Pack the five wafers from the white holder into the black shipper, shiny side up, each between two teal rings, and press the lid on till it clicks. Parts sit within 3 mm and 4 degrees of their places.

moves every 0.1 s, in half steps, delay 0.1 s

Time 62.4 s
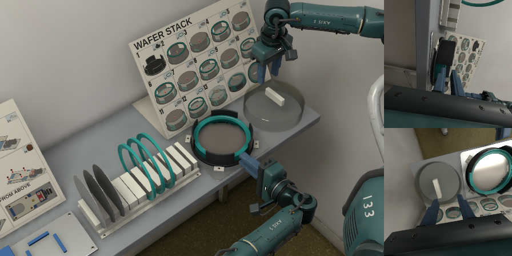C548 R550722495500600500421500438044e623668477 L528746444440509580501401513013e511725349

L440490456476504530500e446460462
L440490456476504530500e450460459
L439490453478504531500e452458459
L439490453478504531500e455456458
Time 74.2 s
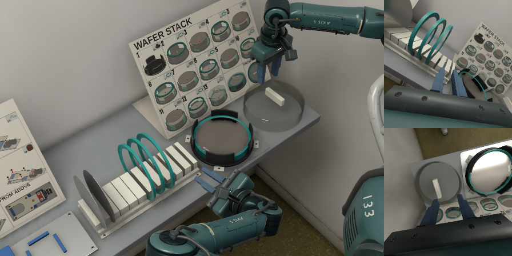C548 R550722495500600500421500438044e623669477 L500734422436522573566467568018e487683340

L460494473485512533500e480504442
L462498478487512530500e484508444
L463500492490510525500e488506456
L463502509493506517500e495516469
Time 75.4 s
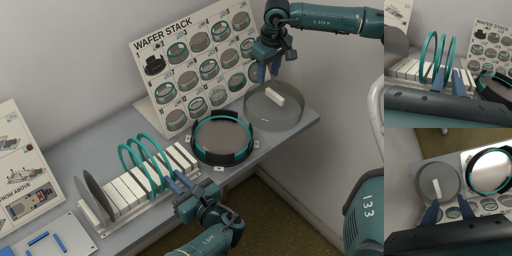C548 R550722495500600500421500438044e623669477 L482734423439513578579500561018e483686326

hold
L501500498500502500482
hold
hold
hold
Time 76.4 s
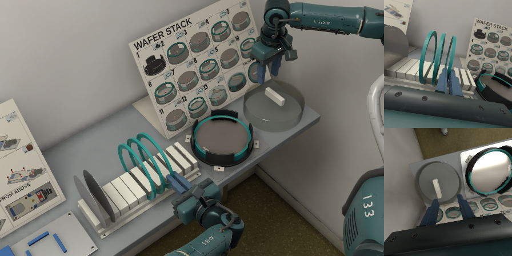C548 R550722495500600500421500438044e623669477 L483733422440513579580500561006e483685325

L497428501
Re500502500 L500406500e495440481
L500394500e499432481
Re500496500 L508396507504500498500e503438488
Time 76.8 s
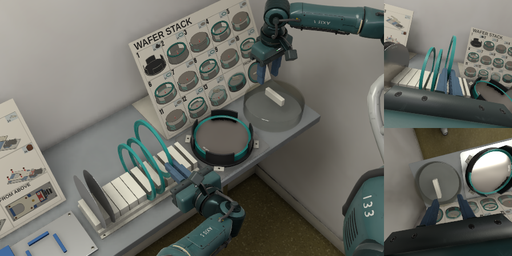C548 R550722495500600500421500438044e623669477 L482719422440513579580500561006e482676322

L523410516508498491500e506454506
L534442522514498483500e505480519
L537484524520496477500
L537512524523496472500
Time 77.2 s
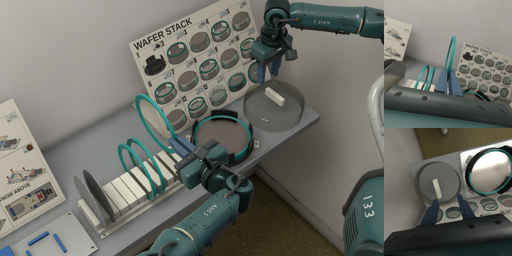C548 R550722495500600500421500438044e623669477 L487700425440512579579491561006e483666322

L535524523524496470500
L534528522525496468500
L534528522525496468500
L534528522525496468500
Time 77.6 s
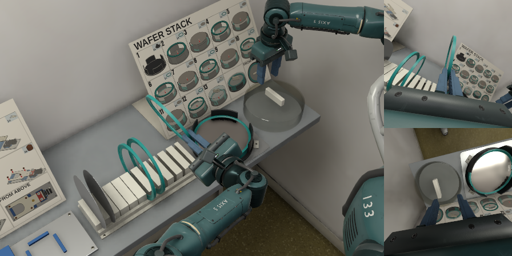C548 R550722495500600500421500438044e623669477 L495704430440512579572463559006e484676330

L534528522524496470500
L531528522524496470500
L533530523524496470500e519546532
L531530522524496470500
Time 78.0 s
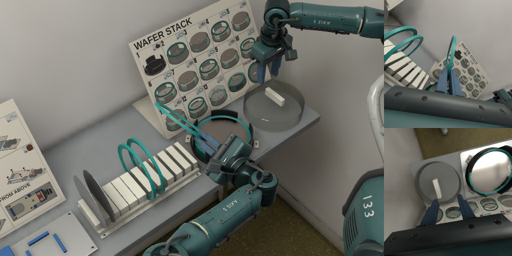C548 R550722495500600500421500438044e623669477 L502711435440511580558438552006e486688336

L532530521524496470500
L532530521524496470500
L533530523524496470500
L533530523524498470500
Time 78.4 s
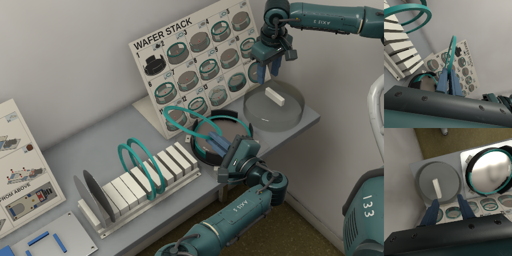C548 R550722495500600500421500438044e623669477 L509717440440510580540418540006e491698342

L531530522523498467500
L531530522523496467500e530542520
L531530522524496470500
L533530523523496472500
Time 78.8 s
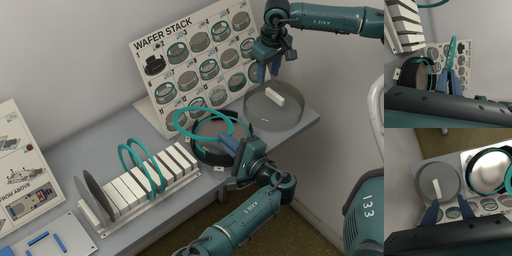C548 R550722495500600500421500438044e623669477 L515724445441510580517405525006e498709346

L533532523521496471500
L534534524517496478500
L537536528510498487500
L533532526505500496500
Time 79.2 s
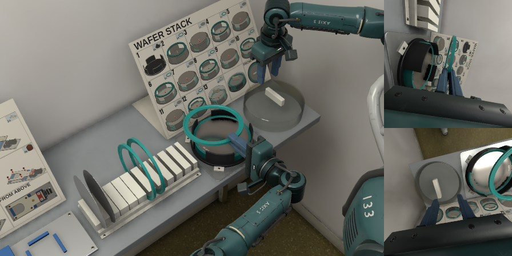C548 R550722495500600500421500438044e623669477 L522731450440509579497400509006e506718350

L525524517
L514512508
L505504503
hold
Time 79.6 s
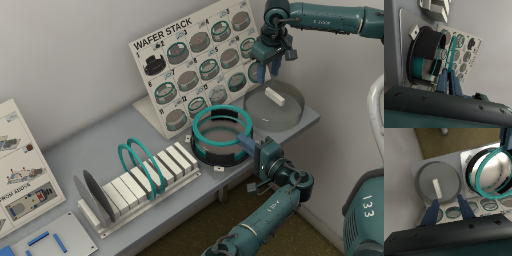C548 R550722495500600500421500438044e623669477 L528736454440509580495400507006e512721354

hold
L500500500
L500500500501500498500
L500506500
L500514500e499498502
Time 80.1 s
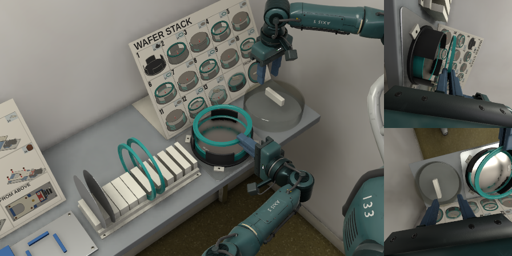C548 R550722495500600500421500438044e623669477 L528736455440509580494400507006e512722354

L500524500500502500500
L499530502
L500532500
L502526501
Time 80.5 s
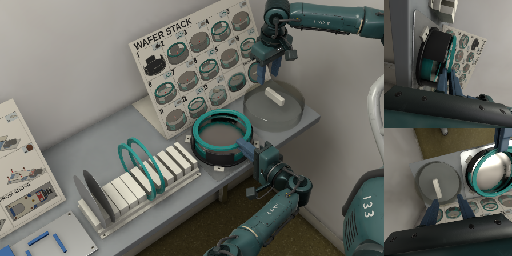C548 R550722495500600500421500438044e623669477 L528742455441509580494400507006e513722354

L500520500
L500512500
L500506500
hold
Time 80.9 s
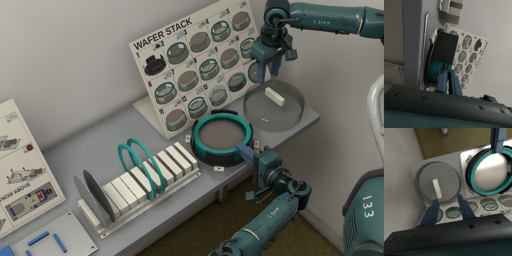C548 R550722495500600500421500438044e623669477 L528745455441509580494400507006e514724353

hold
L500500500498500499500
hold
hold
L500500500500500500510
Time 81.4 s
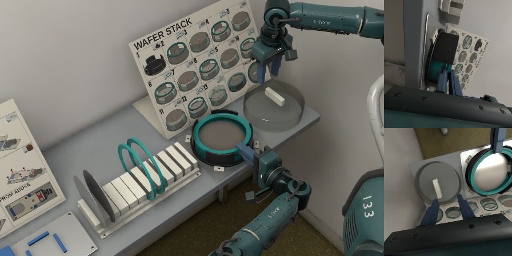C548 R550722495500600500421500438044e623669477 L528745455441509580494400507006e514724353

L500500500500500500507
hold
hold
L501500498
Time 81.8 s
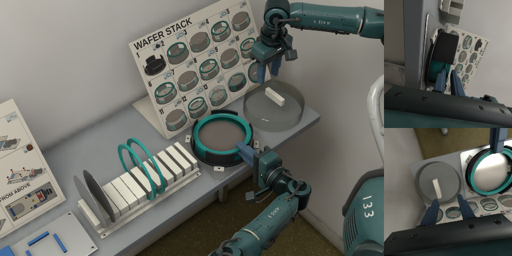C548 R550722495500600500421500438044e623669477 L528745455441509580494400507013e514724353

L508498491
L514498480
L516498468
L508498458498500503500
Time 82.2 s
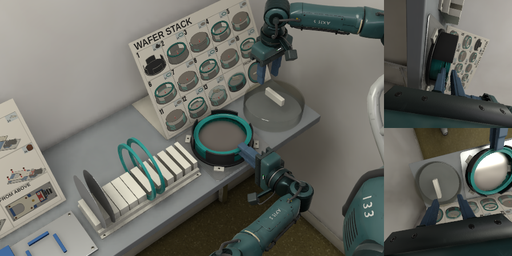C548 R550722495500600500421500438044e623669477 L529745453441509580494400507013e514725352

L482494451490502513500e464488470
L455492446483502522500e446472462
L439492449477504528500e440464456
L436492451476504530500e443462455
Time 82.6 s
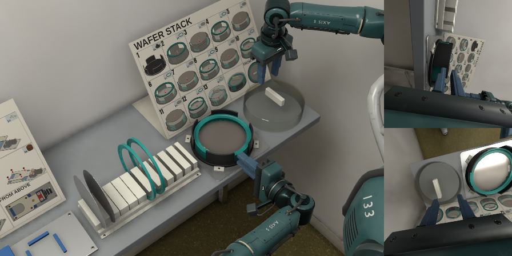C548 R550722495500600500421500438044e623669477 L526744442441510580503401514013e507723346

L436490451478504531500e447458456
L436490451478504531500e451456453
L436492451478502531500e456456452
L436492451479502529500e458454448
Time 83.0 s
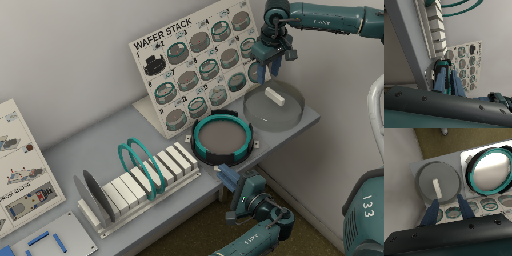C548 R550722495500600500421500438044e624669477 L512742431441510580526409531013e495714336

L436492451477504528500
L436492454476504530500
L435490453478504531500
L436490451478504531500e475450447
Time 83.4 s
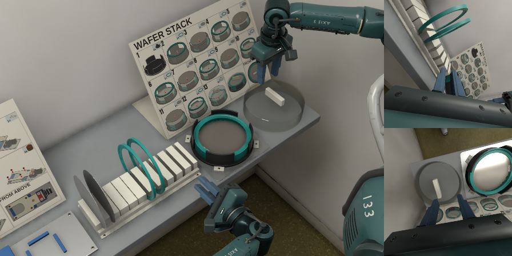C548 R550722495500600500421500438044e624669477 L498740421441511580546423545013e487704324

L437492450477502528500e481450450
L437492452477502528500e484452447
L437492452478504531500
L436492451478504531500e496470435
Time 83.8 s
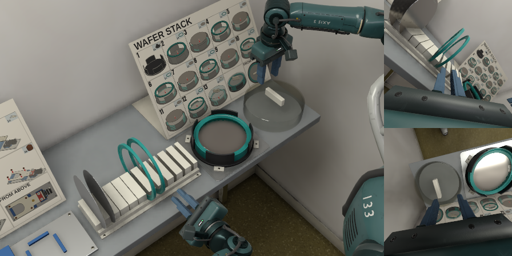C548 R550722495500600500421500438044e624669477 L485738410440512579562444555013e483693312

L434490450477504528500e501476429
L436490451477504528500e507484428
L436492451478504531500e510490430
L436492454478502531500e512490435
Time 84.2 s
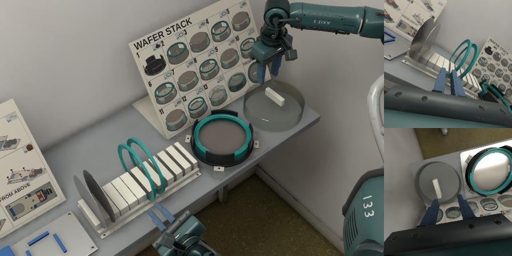C548 R550722495500600500421500438044e623669477 L471736400440512579574470560013e483688297

L440492461480502527500e513494445
L443494472483502522500
L449500496487502515500
L456502521493502508500
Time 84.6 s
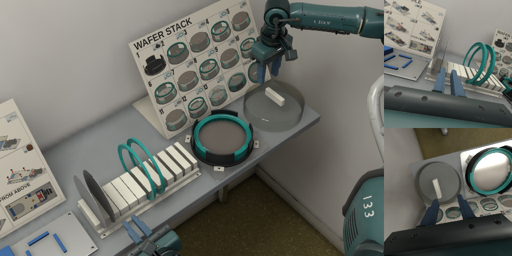C548 R550722495500600500421500438044e623669477 L458735391439512579579495561013e485686286

L467504529
L478506526
L486504520
L489502515
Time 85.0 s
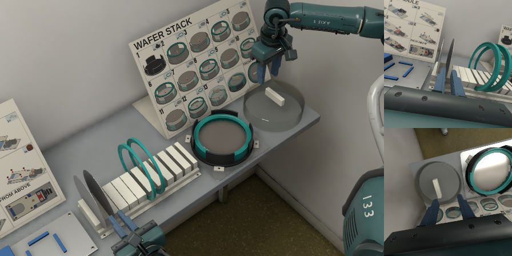C548 R550722495500600500421500438044e623669477 L450735396440512579579500561013e484686291

hold
hold
hold
L500500500500500500487
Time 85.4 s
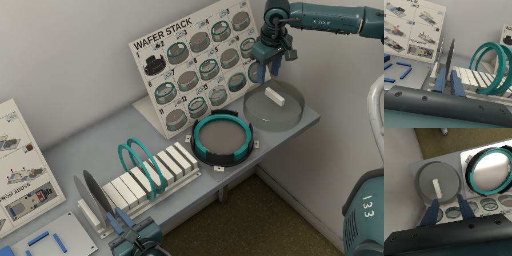C548 R550722495500600500421500438044e623669477 L448736398440512579579499561013e484686292

hold
hold
hold
L502492501
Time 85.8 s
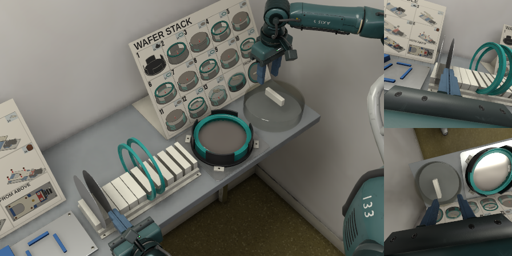C548 R550722495500600500421500438044e623669477 L448736398440512579579500561000e483686292

L502480501
L501458503
L501432503500500500500e501462487
L502410501
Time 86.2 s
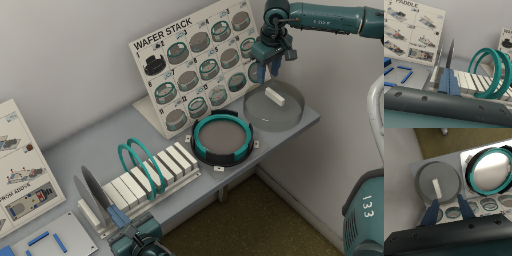C548 R550722495500600500421500438044e623669477 L448729398439513579579500561000e484684291

L502398501
L498396499503500499500
L497394501505498496500
L502396504509498489500e510448483
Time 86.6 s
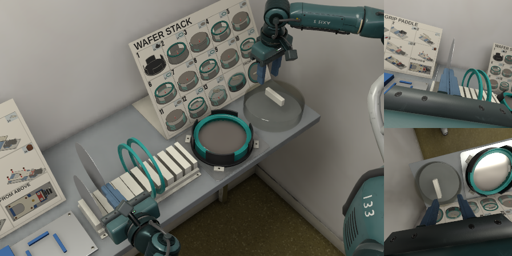C548 R550722495500600500421500438044e623668477 L449708398439512579579499561000e485674286

L509396508516496479500
L522404515520496473500
L540420527521494471500
L557448542521494471500
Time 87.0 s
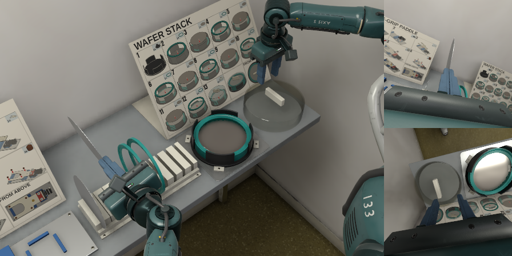C548 R550722495500600500421500438044e623668477 L452686400439513578576478562000e487664283

L571482553522494469500
L576510556522496469500e484498572
L577530554524496470500
L574538552523494472500
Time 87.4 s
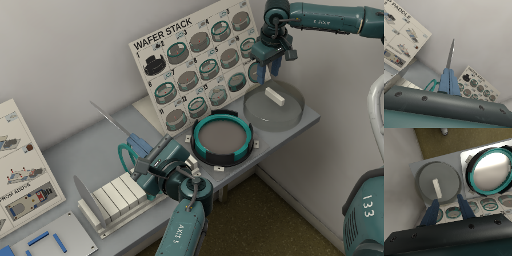C548 R550722495500600500421500438044e623669477 L467684411439514578565452559000e484661295

L572544551521494471500
L572546551521496471500
L572546551522496469500e500542588
L572546551524496470500e506546586
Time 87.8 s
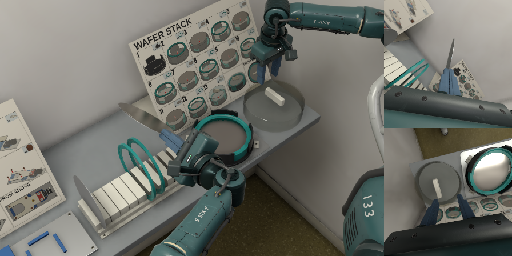C548 R550722495500600500421500438044e623669477 L483693422439514578549430551000e482668313

L571548550521496471500e513554586
L569552549521494471500e519564583
L569554549521494471500e526564579
L567558548521496471500e532568572
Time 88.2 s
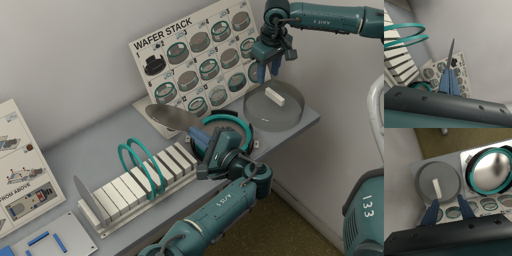C548 R550722495500600500421500438044e623669477 L498704433439515578529413539000e484680331

L564560546522496469500e537570563
L562562545522496469500
L562564545521496471500
L558566543520496473500
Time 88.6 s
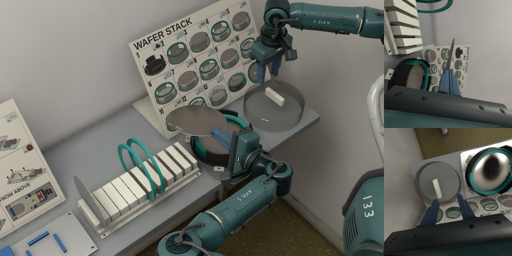C548 R550722495500600500421500438044e623669477 L512718444440516579507403525000e492695346

L557566542518496476500
L550558538513498482500e552546537
L542548531e544530532
L531536522502500497500e533520523
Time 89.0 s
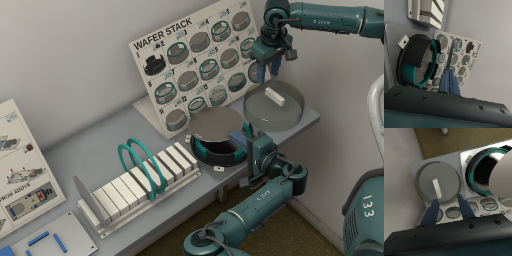C548 R550722495500600500421500438044e623669477 L523731453440516579491401513000e504709355

L520524514
L510512506
L503504502
hold
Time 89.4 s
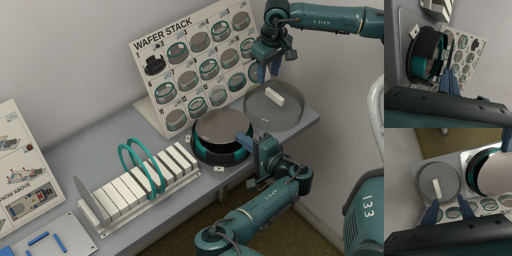C548 R550722495500600500421500438044e623669477 L527735455441516579490401513000e509712358

hold
L500508500499502502500
L499520502
L499530502502502501500
L500532500502502501500
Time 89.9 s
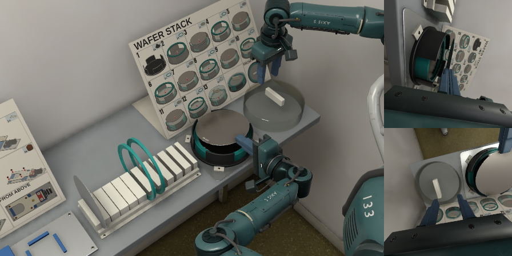C548 R550722495500600500421500438044e623669477 L527738456441516579491401513000e509713358

L500528500
L500518500
hold
L500502500
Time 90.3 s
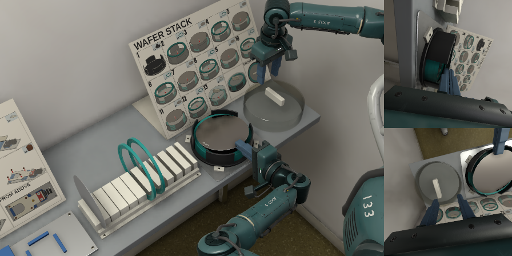C548 R550722495500600500421500438044e623669477 L527743456442515580491401513000e511715358

hold
hold
L500500500500500500518
hold
hold
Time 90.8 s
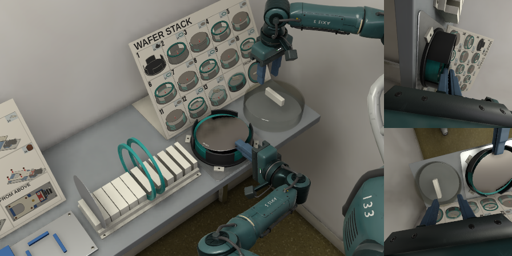C548 R550722495500600500421500438044e623669477 L527743456442515580491401513007e511716358

hold
L500500500498500499500
L498500499493500496500
L497500501489500491500
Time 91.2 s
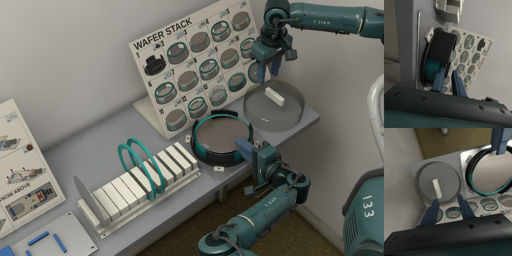C548 R550722495500600500421500438044e623669477 L527743456442517580491401514018e511716358

L499502502481500485500
L501502503474500481500e490478506
L499502502474500481500
L500502500478500483500
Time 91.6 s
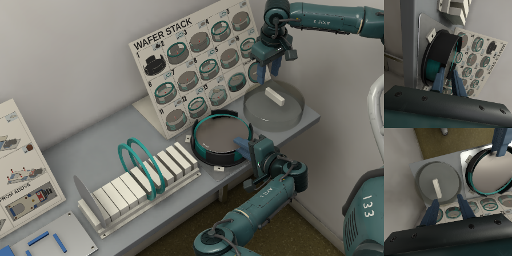C548 R550722495500600500421500438044e623669477 L527744456445535576479406528018e509713358

L500502500480500486500
L500500500484500488500
L501502498487500490500
L502500497491500492500
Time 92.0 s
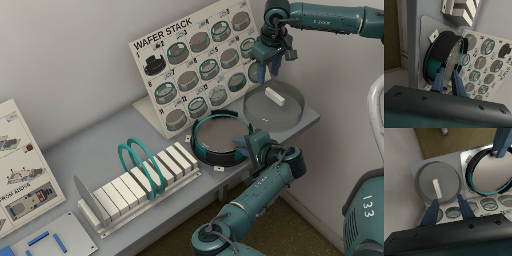C548 R550722495500600500421500438044e623669477 L527744456449551570470414541018e508710359

L509490489
L515482478497500501500
L517474466494504510500
L515470458491508520500
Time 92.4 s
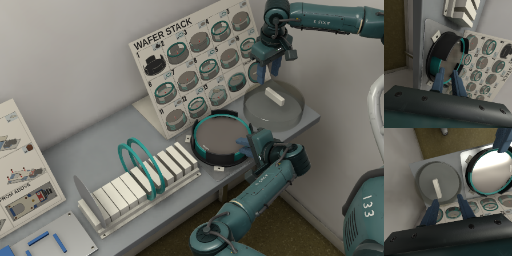C548 R550722495500600500421500438044e623669477 L529742452450554568469416545018e507709359

L501474454488510528500
L482480455485512533500e472466488
L466488459484512535500e468462484
L455494462484512535500
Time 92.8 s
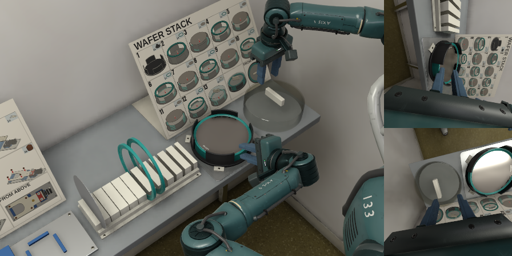C548 R550722495500600500421500438044e623669477 L528736443445549567492416554018e503704357

L453496466485512533500
L453496466485512533500
L454496467484512535500
L454498467484512535500
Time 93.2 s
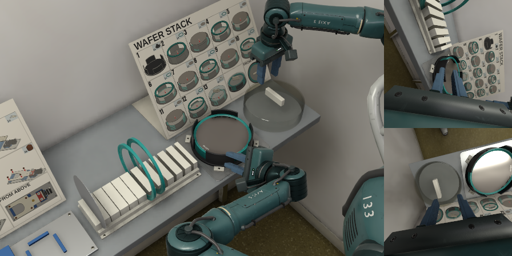C548 R550722495500600500421500438044e623669477 L518735435439542568518424563018e496697351

L454496467486514536500
L454496467485514533500e476462470
L453496466485512533500e478458471
L454496467485512533500
